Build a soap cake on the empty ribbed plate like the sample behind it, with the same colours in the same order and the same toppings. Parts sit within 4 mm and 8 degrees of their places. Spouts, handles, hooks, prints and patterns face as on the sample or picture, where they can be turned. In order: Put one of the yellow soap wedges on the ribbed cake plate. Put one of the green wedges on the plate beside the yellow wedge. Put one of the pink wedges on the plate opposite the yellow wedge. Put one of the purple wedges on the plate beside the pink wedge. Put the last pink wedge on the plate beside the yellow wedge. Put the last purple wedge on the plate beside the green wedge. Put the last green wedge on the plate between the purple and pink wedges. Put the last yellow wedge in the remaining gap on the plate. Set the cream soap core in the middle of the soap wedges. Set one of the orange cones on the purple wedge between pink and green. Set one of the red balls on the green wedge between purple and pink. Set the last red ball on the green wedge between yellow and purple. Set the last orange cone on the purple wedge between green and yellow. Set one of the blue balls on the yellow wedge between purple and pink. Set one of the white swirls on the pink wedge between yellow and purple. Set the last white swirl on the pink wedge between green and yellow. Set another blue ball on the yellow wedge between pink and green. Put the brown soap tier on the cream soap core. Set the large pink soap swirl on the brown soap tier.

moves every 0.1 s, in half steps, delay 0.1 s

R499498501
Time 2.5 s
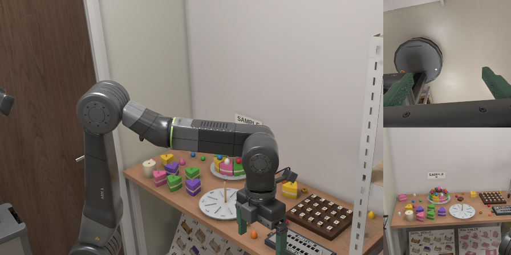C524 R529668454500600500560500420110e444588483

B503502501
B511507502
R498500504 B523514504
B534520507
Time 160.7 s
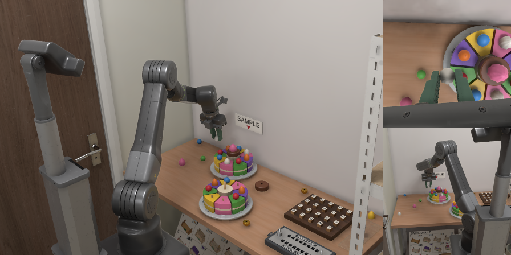C524 R516715692516597519576500435023e465611612

R522476396500492500500
R522478396500492500500
R521482397500492500500
R520486396499492501500
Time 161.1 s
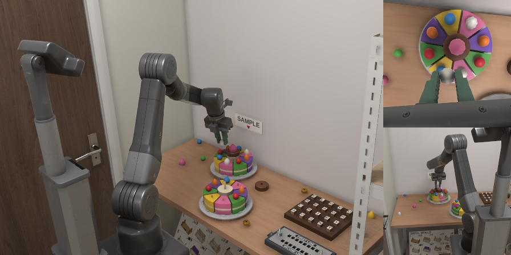C524 R520710670514597520581500441023e466601597

R521490394497492500500
R521494394499492499500
R520498396500492500500
R520506396500492500500
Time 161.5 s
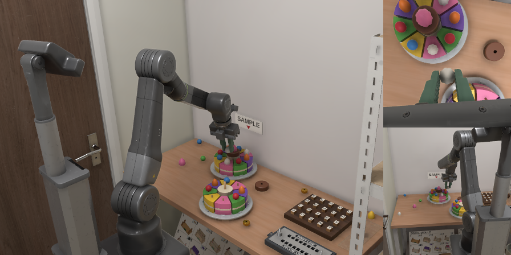C524 R525708648513597521584500446023e465594583

R521514397499492499500
R519528407499492499500
R515538420499492501500
R510544446499494501500
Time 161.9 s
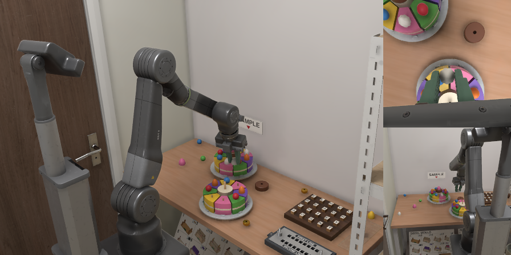C524 R529711626512597522587500451023e466592574

R505540470500496500500
R500524489
R499508496
hold
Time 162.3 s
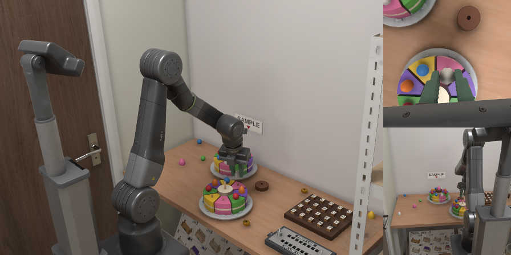C524 R531719619511597522589501454023e471593575

hold
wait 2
R497500503
hold
hold
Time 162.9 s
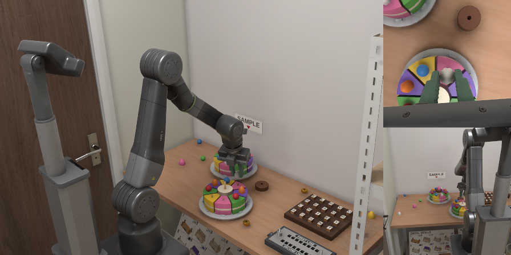C524 R530720619511597522589500454023e471593575

hold
R499516499500496500500
R499532499499494499500
R500534497
R499528499500498500500
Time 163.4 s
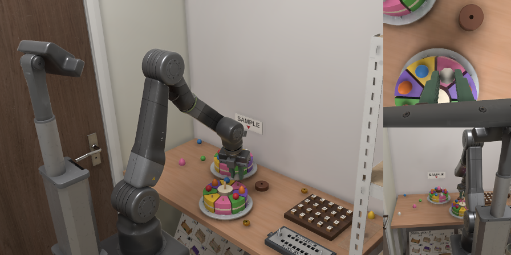C524 R530723619510597522590500456023e473594577

R499522499
R499518499
R499516499
R499516499
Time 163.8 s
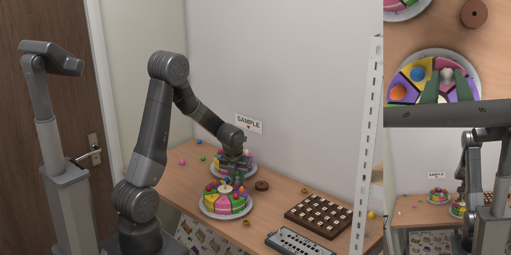C524 R530728619510597522590500457023e476596580

hold
R497506500
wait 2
R497504500
R499502499500500500511
hold
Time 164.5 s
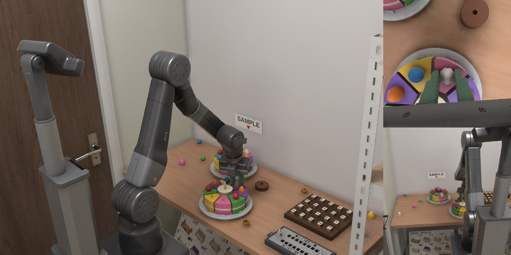C524 R530730619511597522590500457023e477597581

R497500500
hold
hold
hold
hold
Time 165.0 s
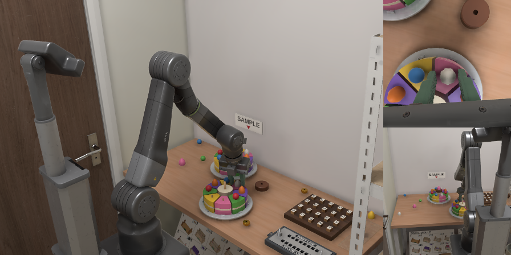C524 R530730619510597522590500457034e477597581

R499478499
R497456500500500500505
R483452511500496500500
R464462529499492501500
R442476549499488501500
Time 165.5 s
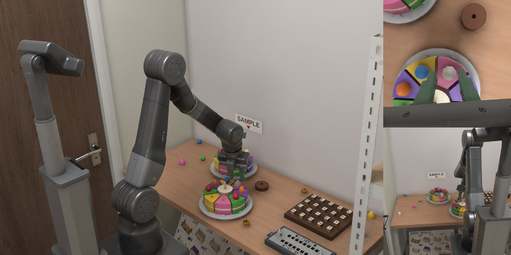C524 R529723620510597522591500458034e472594577

R428490563497486500500
R420500570497484500500
R418506570499484501500
R419510569499484501500
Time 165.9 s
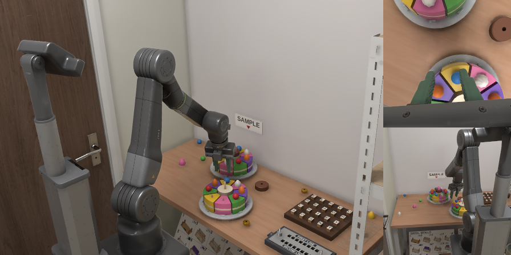C524 R515720633508598521595499467039e465593580

R419512569499484501500
R420514570497484503500
R420514570497484503500
R419516569499484501500
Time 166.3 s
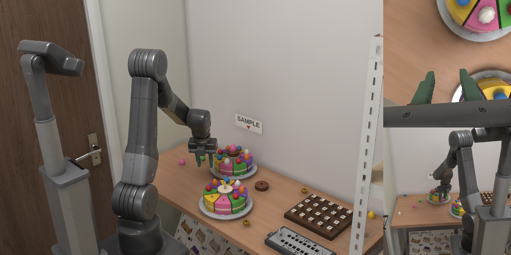C524 R498723648505598519598500479039e459595588

R419516569499484501500
R419516569499484501500
R421516567497484500500
R421516567497484500500
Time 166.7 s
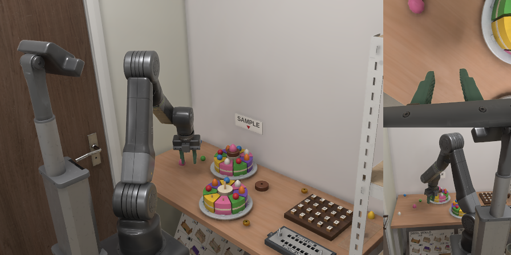C524 R481726663502598517600500490039e452599598

R422516569499484501500
R422516569499484501500
R421516567499484501500
R421516567499484501500
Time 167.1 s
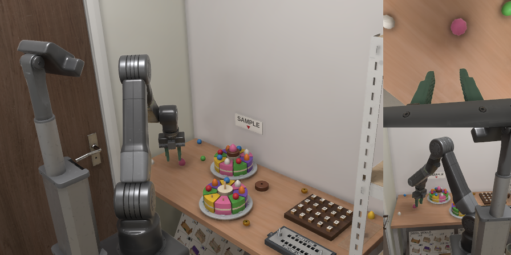C524 R464730679500599515600500502039e445605609

R422514566497484500500
R425514566497486500500
R429512562499486501500
R444508548500488500500
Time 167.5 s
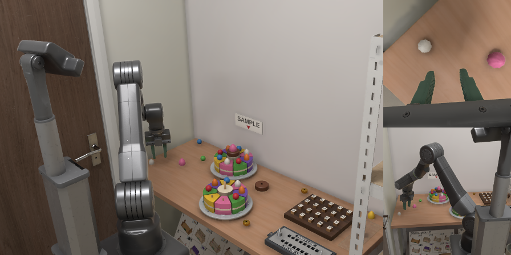C524 R447734694499599513599500514039e437613619

R460504533500492500500
R478500515
hold
hold
